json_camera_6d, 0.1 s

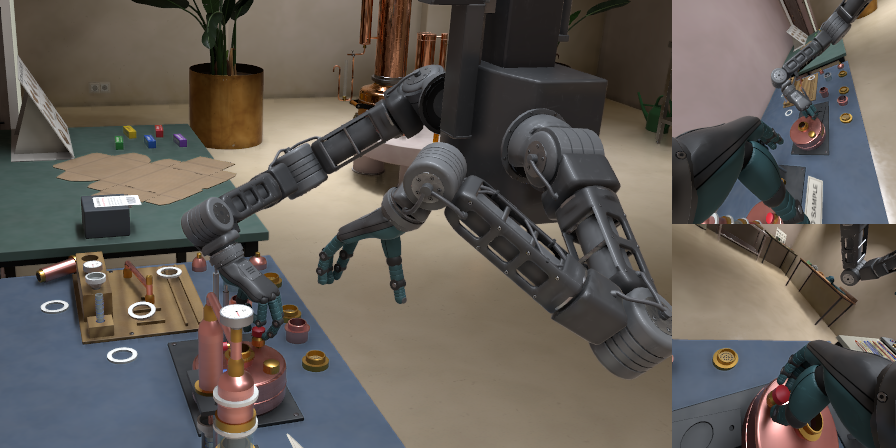R -146 195 1588, -5 94 34, 89 20 -42, 29, tips 15 24 124, 23 69 125, 7 69 125, -10 40 66. L 45 89 1259, -5 94 35, 81 24 -53, 96, tips 15 12 123, 21 -106 124, 4 -106 125, -13 -107 122. Base. Camera 851, 5 -94 -35
{"right": {"position": [-0.146, 0.195, 1.588], "rotation": [0.459, -0.282, 0.842, 0.887, 0.203, -0.415], "gripper": 0.029, "thumb": [0.015, 0.024, 0.124], "index": [0.023, 0.069, 0.125], "middle": [0.007, 0.069, 0.125], "ring": [-0.010, 0.040, 0.066]}, "left": {"position": [0.045, 0.089, 1.259], "rotation": [0.578, -0.258, 0.774, 0.814, 0.242, -0.527], "gripper": 0.096, "thumb": [0.015, 0.012, 0.123], "index": [0.021, -0.106, 0.124], "middle": [0.004, -0.106, 0.125], "ring": [-0.013, -0.107, 0.122]}, "base": [0.000, 0.000, 0.000]}

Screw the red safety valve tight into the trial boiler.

{"right": {"position": [-0.145, 0.196, 1.587], "rotation": [0.033, -0.341, 0.940, 0.998, 0.060, -0.013], "gripper": 0.023, "thumb": [0.015, 0.029, 0.124], "index": [0.023, 0.065, 0.125], "middle": [0.007, 0.064, 0.125], "ring": [-0.010, 0.040, 0.066]}, "left": {"position": [0.045, 0.089, 1.259], "rotation": [0.578, -0.259, 0.774, 0.814, 0.243, -0.527], "gripper": 0.096, "thumb": [0.015, 0.012, 0.123], "index": [0.021, -0.106, 0.124], "middle": [0.004, -0.106, 0.125], "ring": [-0.013, -0.107, 0.122]}, "base": [0.000, 0.000, 0.000]}
